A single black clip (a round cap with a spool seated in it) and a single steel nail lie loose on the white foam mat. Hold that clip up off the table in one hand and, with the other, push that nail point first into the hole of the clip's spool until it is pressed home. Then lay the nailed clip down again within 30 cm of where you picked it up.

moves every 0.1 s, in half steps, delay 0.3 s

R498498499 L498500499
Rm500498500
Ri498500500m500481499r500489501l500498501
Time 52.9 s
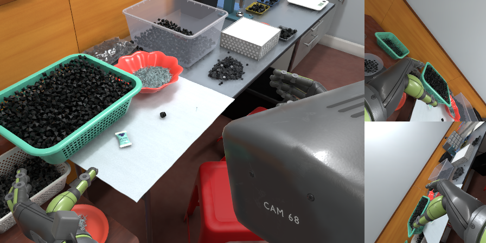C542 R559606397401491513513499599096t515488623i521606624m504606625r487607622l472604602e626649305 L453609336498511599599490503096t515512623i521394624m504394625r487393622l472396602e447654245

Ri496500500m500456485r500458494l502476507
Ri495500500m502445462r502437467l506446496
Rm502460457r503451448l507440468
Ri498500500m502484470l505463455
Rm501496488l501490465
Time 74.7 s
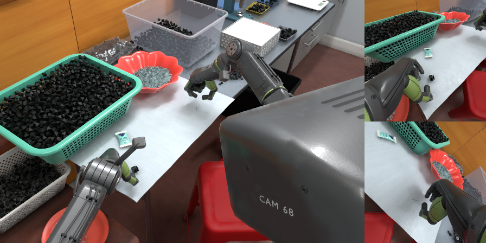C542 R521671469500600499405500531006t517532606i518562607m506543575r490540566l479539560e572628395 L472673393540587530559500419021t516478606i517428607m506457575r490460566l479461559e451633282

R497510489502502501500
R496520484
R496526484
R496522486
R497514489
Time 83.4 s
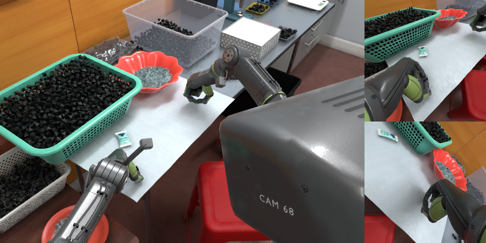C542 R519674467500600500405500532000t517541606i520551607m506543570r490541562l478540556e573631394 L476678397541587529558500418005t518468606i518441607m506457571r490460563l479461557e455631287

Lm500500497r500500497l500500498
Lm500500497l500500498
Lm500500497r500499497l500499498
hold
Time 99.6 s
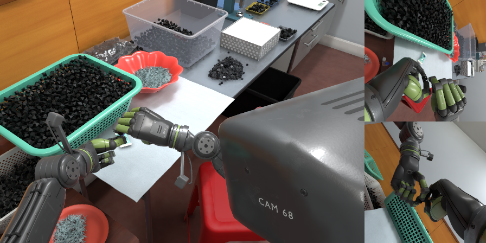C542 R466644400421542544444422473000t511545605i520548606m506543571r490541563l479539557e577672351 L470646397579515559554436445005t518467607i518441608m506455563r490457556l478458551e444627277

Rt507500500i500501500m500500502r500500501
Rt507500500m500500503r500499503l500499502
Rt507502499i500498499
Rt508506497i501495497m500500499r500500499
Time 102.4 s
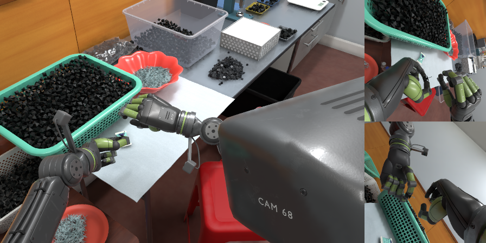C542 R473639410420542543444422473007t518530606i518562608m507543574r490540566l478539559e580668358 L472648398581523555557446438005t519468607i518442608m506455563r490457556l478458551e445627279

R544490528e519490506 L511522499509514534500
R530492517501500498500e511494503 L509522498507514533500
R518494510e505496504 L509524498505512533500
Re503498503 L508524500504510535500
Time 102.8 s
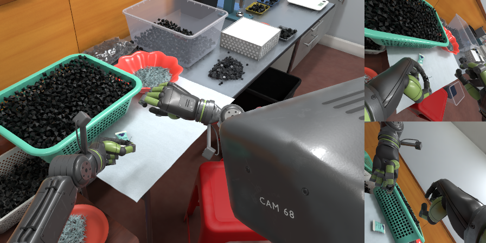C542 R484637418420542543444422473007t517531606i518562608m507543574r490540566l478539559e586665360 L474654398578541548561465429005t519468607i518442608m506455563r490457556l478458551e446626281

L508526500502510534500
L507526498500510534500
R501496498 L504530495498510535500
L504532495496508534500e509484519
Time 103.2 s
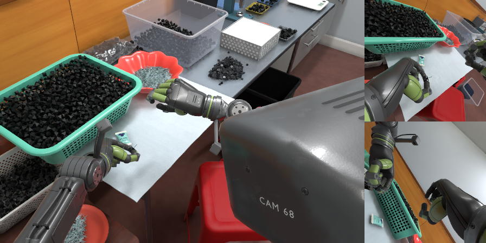C542 R486636419421543543443422472007t517531606i518562608m507543574r490540566l478539559e587665360 L476661398569559542562483423005t519468607i518442608m506455563r490457556l478458551e447625283

L504532495493508531500
L502530494491506529500
L499530496493504523500
L501524496496504513500
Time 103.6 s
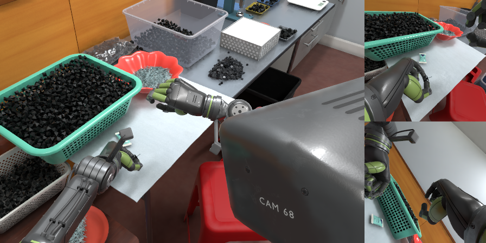C542 R486636419421543543443422472007t517531606i518562608m507543574r490540566l478539559e587665360 L476669398554576536559496419005t519468607i518442608m506455563r490457556l478458551e449622286

L501520496498502506500e511518503
L501518496e511524499
L501514496e509520498
L501508498e508512502
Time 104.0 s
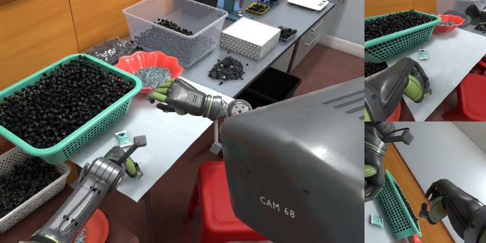C542 R486636419421543543443422472007t517531606i518562608m507543574r490540566l478539559e587665360 L476676397546583531557499418005t519468607i518442608m506455563r490457556l478458551e451623288

hold
L502498499
hold
L501498498
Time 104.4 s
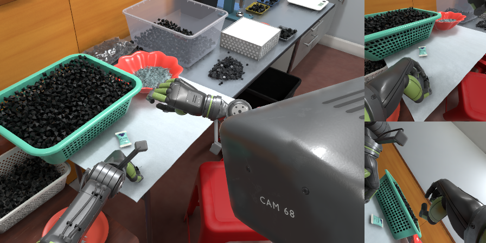C542 R486636419421543543443422472007t517531606i518562608m507543574r490540566l478539559e587665360 L476678397546583531557499418005t519468607i518442608m506455563r490457556l478458551e452626287

hold
hold
Lt500484491i503516490
Lt500494497i501507497
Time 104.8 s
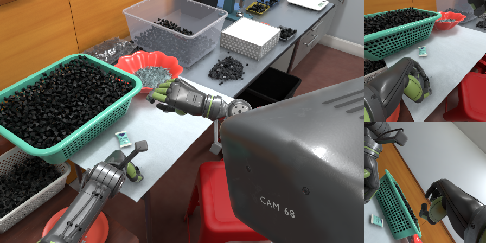C542 R486636419421543543443422472007t517531606i518562608m507543574r490540566l478539559e587665360 L476678397546583531557499418005t519468607i518442608m506455563r490457556l478458551e452626287

Lt500501500i500499500
Lt500503501i499498500
Lt500505500i500496499
Lt499510501i499490499m500501505r500501502l500501501
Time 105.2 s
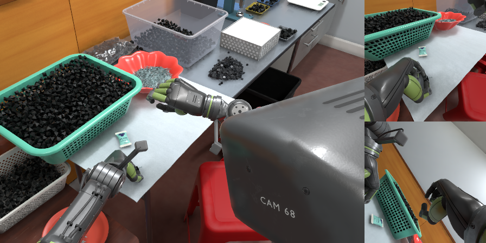C542 R486636419421543543443422472007t517531606i518562608m507543574r490540566l478539559e587665360 L476678397546583531557499418006t519468607i518440609m506455563r490457556l478458551e452626287

Lt498509500m500501506r500502506l501502505
Lt498502499i499495500m500500506r500502504l500501504
Lm500500506r500503504l500501503
L499494496m500501505r500502504l501502503
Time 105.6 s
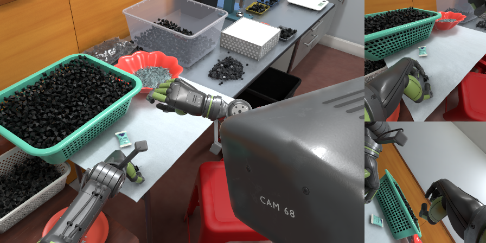C542 R486636419421543543443422472007t517531606i518562608m507543574r490540566l478539559e587665360 L476678397546583531557499418020t518478608i517431608m506456567r490458558l478460553e452626287

L495488494m500501504
L492480491l501501502
L488474486r500499502l500500501
L486466477
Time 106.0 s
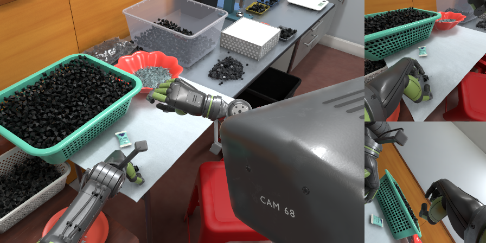C542 R486636419421543543443422472007t517531606i518562608m507543574r490540566l478539559e587665360 L476677397546583531557499418018t517476606i517430608m506457573r490461564l479462557e452626287

L486458469l500499501
L484452462
L486450456l500499501
L489452455e464470468
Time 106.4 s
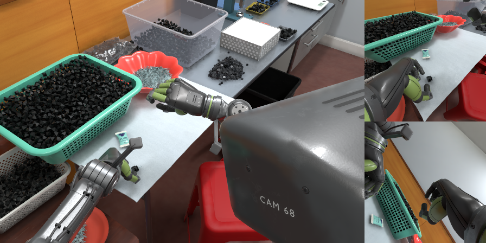C542 R486636419421543543443422472007t517531606i518562608m507543574r490540566l478539559e587665360 L473671392546583532557500418018t517476606i517430608m506457574r490460565l479462558e446623282

L489456459e469474470
L493468469e480484477
L496478480
L499486489
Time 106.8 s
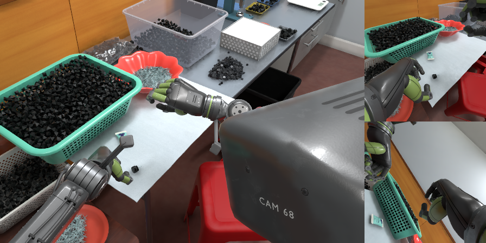C542 R486636419421543543443422472007t517531606i518562608m507543574r490540566l478539559e587665360 L470660383545583532557500418018t517476606i517430608m506457574r490460566l478461559e438618274

L499494496
hold
hold
hold
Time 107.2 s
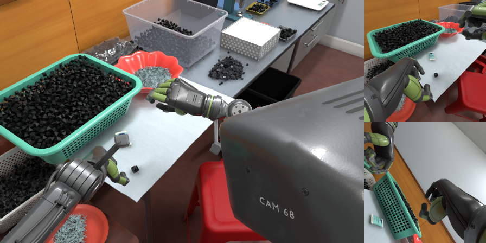C542 R486636419421543543443422472007t517531606i518562608m507543574r490540566l478539559e587665360 L469658381546583531557500418018t517476606i517430608m506457574r490460566l478461559e436616272

hold
hold
hold
hold
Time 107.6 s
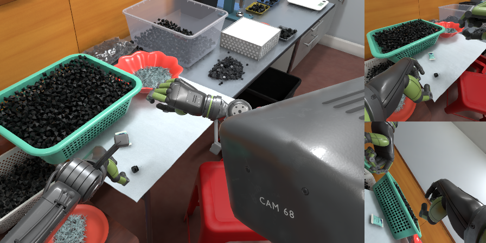C542 R486636419421543543443422472007t517531606i518562608m507543574r490540566l478539559e587665360 L469658381546583531557499418018t517476606i517430608m506457574r490460566l478461559e436616272

hold
hold
hold
hold
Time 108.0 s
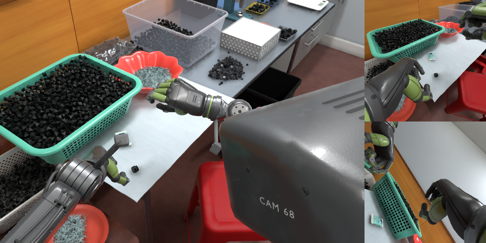C542 R486636419421543543443422472007t517531606i518562608m507543574r490540566l478539559e587665360 L469658381546583531557499418018t517476606i517430608m506457574r490460566l478461559e436616272

done
